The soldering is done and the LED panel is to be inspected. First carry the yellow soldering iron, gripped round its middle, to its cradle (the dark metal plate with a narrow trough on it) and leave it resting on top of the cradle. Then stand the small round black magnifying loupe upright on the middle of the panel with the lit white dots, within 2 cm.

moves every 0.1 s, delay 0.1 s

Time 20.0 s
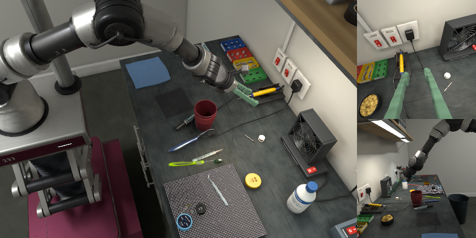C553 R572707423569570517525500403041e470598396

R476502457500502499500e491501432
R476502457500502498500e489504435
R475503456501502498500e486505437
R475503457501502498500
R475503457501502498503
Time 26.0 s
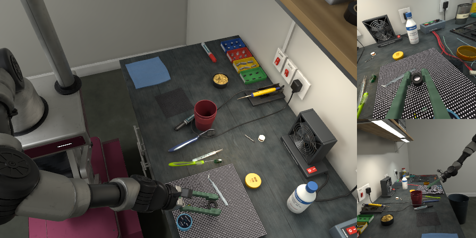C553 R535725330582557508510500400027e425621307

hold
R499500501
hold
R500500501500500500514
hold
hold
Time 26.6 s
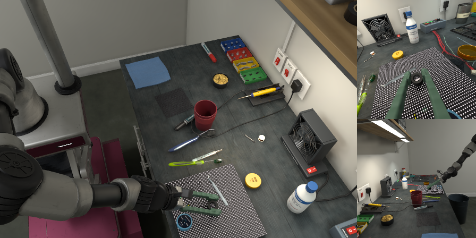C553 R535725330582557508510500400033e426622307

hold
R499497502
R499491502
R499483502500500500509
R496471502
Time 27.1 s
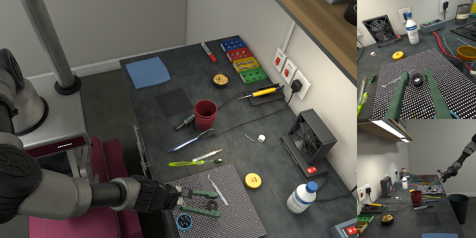C553 R535723330582557508509500400041e426621307

R492461501500500500521
R486459500
R482462500500500500505
R485471501
R490481501e485495496
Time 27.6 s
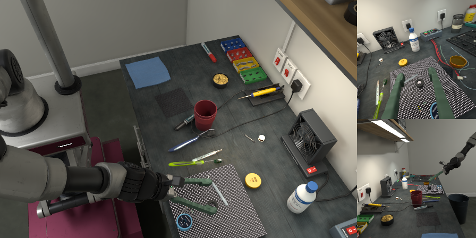C553 R528704330582557507509500400067e417603310

R495490501
hold
hold
hold
hold
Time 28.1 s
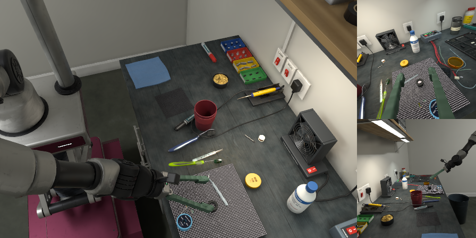C553 R526700330582557508509500400067e414598311

hold
hold
hold
hold
hold
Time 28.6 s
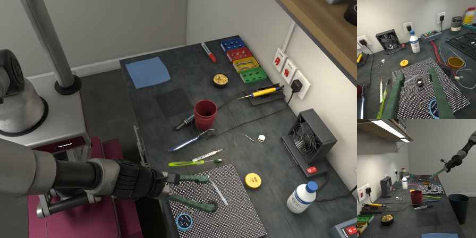C553 R527700330582557508509500400067e414599311

hold
hold
hold
hold
hold
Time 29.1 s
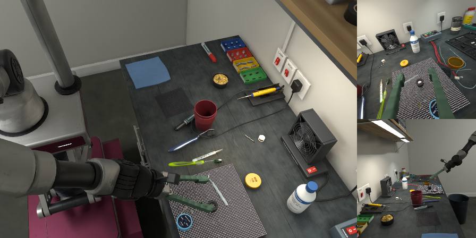C553 R527700330582557508509500400067e414599311

done
